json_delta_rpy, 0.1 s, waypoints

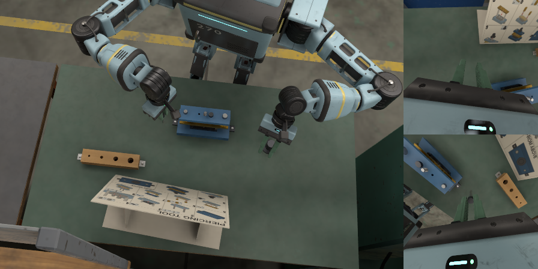R 470 -85 1088, 2 7 -100, 96 -29 0, 14. L 460 281 1066, 57 -5 -82, -9 -100 0, 25. Base. Camera 946 157 2349, -34 -7 -94, -35 94 5

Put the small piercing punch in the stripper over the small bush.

{"right": {"position": {"x": -20.1, "y": 25.6, "z": 2.4}, "rotation": {"roll": -0.1, "pitch": 0.2, "yaw": 5.3}, "grip": 0.00}, "left": {"position": {"x": -0.1, "y": 0.0, "z": -0.3}, "rotation": {"roll": 0.0, "pitch": 0.1, "yaw": -0.8}}, "base": {"forward": 0.0, "left": -0.2, "turn_left": 0.0}}
